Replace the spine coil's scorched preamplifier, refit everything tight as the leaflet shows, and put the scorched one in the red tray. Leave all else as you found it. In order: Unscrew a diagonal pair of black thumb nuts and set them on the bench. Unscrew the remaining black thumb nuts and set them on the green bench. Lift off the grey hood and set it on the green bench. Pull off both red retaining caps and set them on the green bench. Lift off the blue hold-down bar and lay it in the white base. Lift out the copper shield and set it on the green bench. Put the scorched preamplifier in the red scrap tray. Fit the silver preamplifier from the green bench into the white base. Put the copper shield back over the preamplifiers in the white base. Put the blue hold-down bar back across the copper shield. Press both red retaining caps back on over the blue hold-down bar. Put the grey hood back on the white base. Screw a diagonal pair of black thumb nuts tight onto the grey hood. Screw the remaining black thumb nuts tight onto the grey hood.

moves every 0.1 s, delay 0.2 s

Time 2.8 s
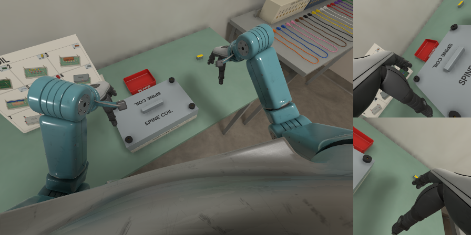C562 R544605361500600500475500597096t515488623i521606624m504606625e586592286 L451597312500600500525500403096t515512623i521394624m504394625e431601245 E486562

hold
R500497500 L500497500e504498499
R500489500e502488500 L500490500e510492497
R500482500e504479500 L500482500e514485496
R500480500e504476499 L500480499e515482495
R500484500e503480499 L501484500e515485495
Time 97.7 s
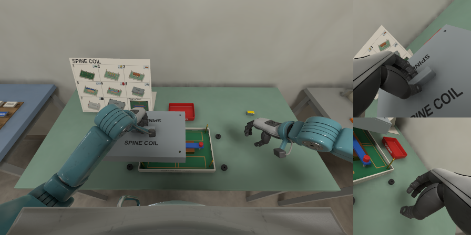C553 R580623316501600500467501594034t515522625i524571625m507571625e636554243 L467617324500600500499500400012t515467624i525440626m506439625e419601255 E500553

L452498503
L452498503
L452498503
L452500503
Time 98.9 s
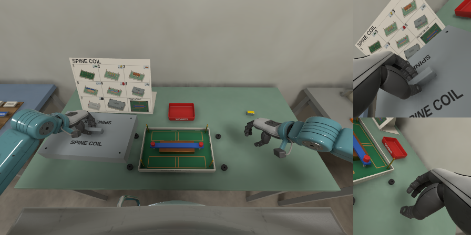C553 R580623316501600500467501594034t515522625i524571625m507571625e636554243 L409627329500600500499500400012t515467624i525440626m507439625e388586235 E500553

L476525501
L483519501
L489514501
L494510500
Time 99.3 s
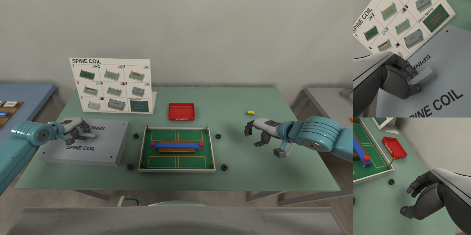C553 R580623316501600500467501594034t515522625i524571625m507571625e636554243 L397640329500600500499500400012t515467624i525440626m507439625e388585234 E500553

L498507500
L500504500
L500501500
hold
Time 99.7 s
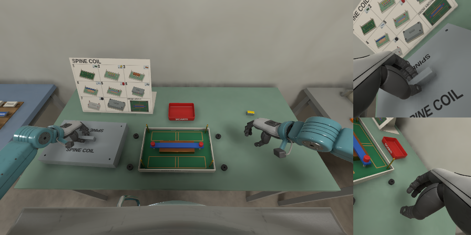C553 R580623316501600500467501594034t515522625i524571625m507571625e636554243 L393646330499600500499500400012t515467624i525440625m507439625e389586234 E500553

hold
L500502499t502487496i498507498m499506498
Lt499500500i500501500m500501500
Lt500501500i500499500m500499500
Lt500501500i500498500m500498500
Lt500501500i500498500m500498500
Lt500502500i500497500m500497500
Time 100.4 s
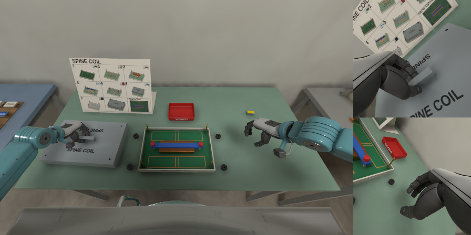C553 R580623316501600500467501594034t515522625i524571625m507571625e636554243 L393646330499600500499500400015t515469624i525439626m507438625e389586234 E500553

L500500500t500508500i500490500m500491500
Lm500491500
Li499494500m500495500
hold
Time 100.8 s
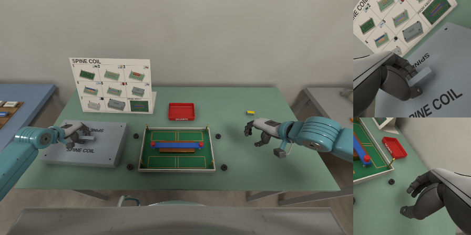C553 R580623316501600500467501594034t515522625i524571625m507571625e636554243 L393646330499600500499500400026t514474624i525432626m507432625e389586234 E500553

Lt501501500
hold
R492503501 L501493500
R477507503500502501500 L502482500
R461512505500503501500 L509476499
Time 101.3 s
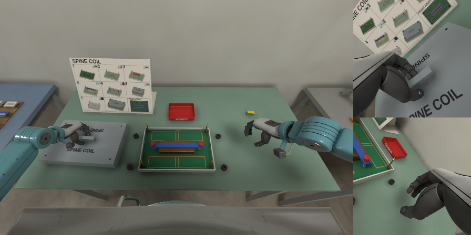C553 R580623316501600500467501594034t515522625i524571625m507571625e636554243 L393646330499600500499500400033t515477624i524429626m507429625e389586234 E500553

R450516506500504500500 L520478498500502499500
R444518507501505499500 L534485497500503499500
R442518507501505500500 L547493496499503500500
R443517507500505500500e454544522 L555498496500504500500
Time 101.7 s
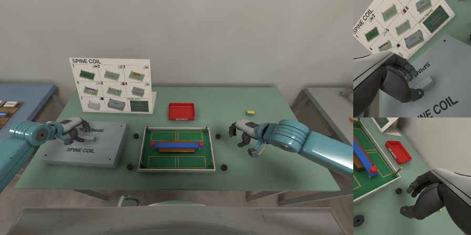C553 R562629318500600499471501596034t515522625i524571625m507571625e628569248 L399637329500600500497500400033t515478624i524429626m507429625e387585233 E500553

R446517506500504500500e453536521 L557501495500504500500
R454514505501504500500e458528516 L557502495500504500500
R466510504501503500500 L557501495500504500500
R479506502 L557501495500505499500
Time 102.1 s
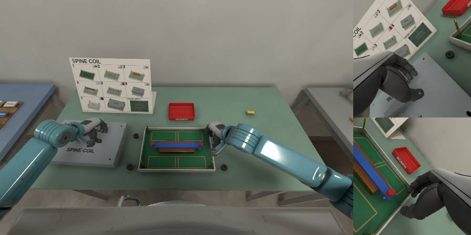C553 R542635321500600499477501597034t515522625i524571625m507571625e609589257 L419636327499600500493500400033t515478624i524429626m507429625e393591234 E500553

L557501495500505499500
R498501500 L557502495500504500500
L557501495500504500500
L555502495500504500500
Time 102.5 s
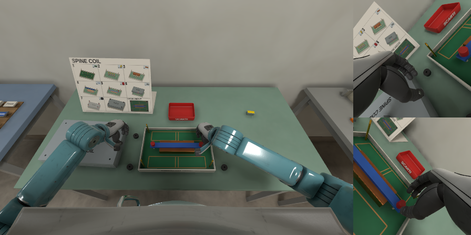C553 R532638322500600500480500598034t515522625i524571625m507571625e600594260 L446637325500600500486500401033t515478624i524429626m507429625e405599238 E500553

L552502495500504500500
L544501496500504499500
L533500497
L520501498
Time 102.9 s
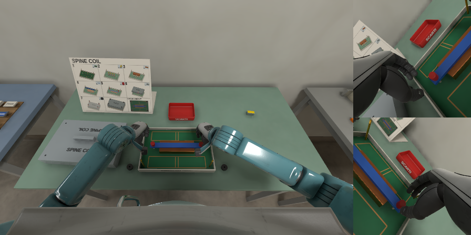C553 R532638322500600500480500598034t515522625i524571625m507571625e600594260 L469638323499600500480500402033t515478624i524429626m507429625e419605242 E500553

L508501499500501500500
hold
hold
hold
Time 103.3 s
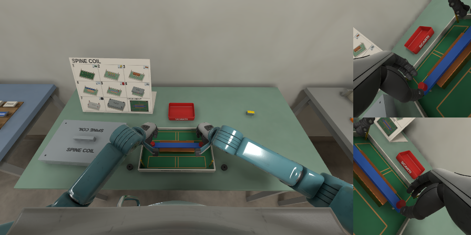C553 R532638322500600500480500598034t515522625i524571625m507571625e600594260 L476638322500600500479500402033t515478624i524429626m507429625e425606244 E500553

R501510499 L499509500
R500518499 L499518500
R499519499 L500519500
R500514500 L500515500
